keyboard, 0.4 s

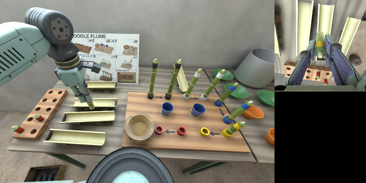R -201 336 281, -1 100 0, 14 0 -99, 19. Base. Head -8 48. Camera 518, 0 74 67, 100 0 0

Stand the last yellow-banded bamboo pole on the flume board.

> d96 r4 s15 x19
